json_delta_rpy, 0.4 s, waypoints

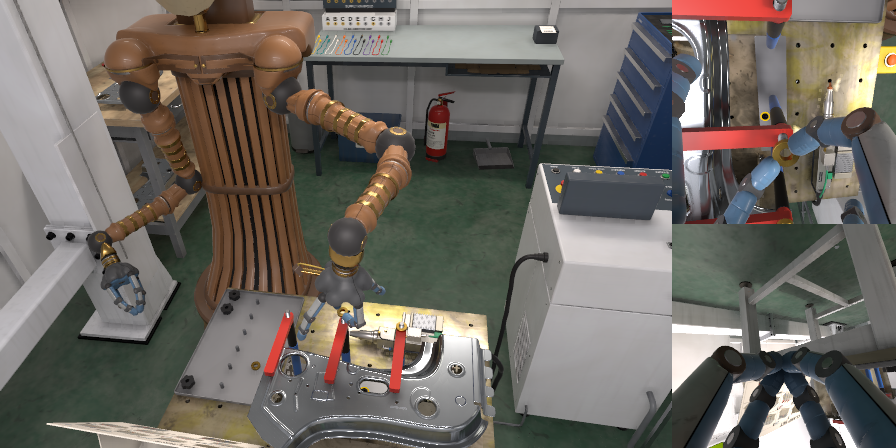R 467 -279 -6, 58 58 -58, -7 74 67, 6, tips 0 -14 178, 11 -2 179, 1 11 178, -10 -1 179. L 714 486 313, -12 -10 -99, -75 -64 16, 20, tips 0 19 162, 116 0 177, 0 -20 162, -125 0 173. Base. Camera 1513 615 1233, -78 -12 -62, -12 99 -5

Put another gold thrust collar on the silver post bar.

{"right": {"position": {"x": -0.5, "y": 0.1, "z": 0.4}, "rotation": {"roll": 0.1, "pitch": 0.0, "yaw": 0.0}, "grip": 0.00, "thumb": {"thumb_x": 0.0, "thumb_y": 2.3, "thumb_z": -1.2}, "index": {"index_x": -3.8, "index_y": -0.1, "index_z": -1.8}, "middle": {"middle_x": -0.1, "middle_y": -3.7, "middle_z": -2.0}, "ring": {"ring_x": 4.1, "ring_y": 0.7, "ring_z": -2.4}}, "left": {"position": {"x": -0.1, "y": 0.1, "z": -15.2}, "rotation": {"roll": 0.0, "pitch": 0.3, "yaw": 0.0}, "grip": 0.03, "thumb": {"thumb_x": 0.0, "thumb_y": -3.9, "thumb_z": -2.8}, "index": {"index_x": 0.7, "index_y": 0.0, "index_z": -0.1}, "middle": {"middle_x": -1.2, "middle_y": 6.2, "middle_z": -3.6}, "ring": {"ring_x": -5.0, "ring_y": 0.3, "ring_z": -3.5}}, "base": {"forward": 0.0, "left": 0.1, "turn_left": 0.0}}
